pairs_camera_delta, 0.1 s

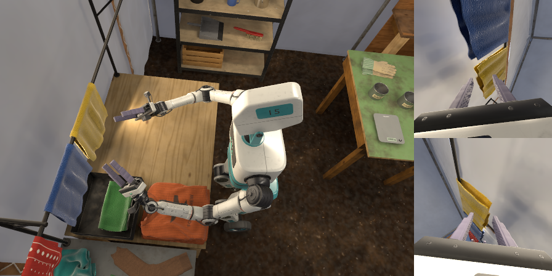R -400 -99 1276, -60 24 -77, -71 29 64, 56. L -412 117 1169, -60 -74 -32, 71 -29 -64, 57. Base. Camera 2304, 6 -45 -89

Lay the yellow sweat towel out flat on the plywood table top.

R: position x=-12 y=-9 z=-2 rotation rx=+0.4 ry=-3.2 rz=+1.7 | L: position x=-14 y=+1 z=-6 rotation rx=+0.5 ry=-3.4 rz=+1.2 | base forward=+0 left=+0 turn_left=+0.0
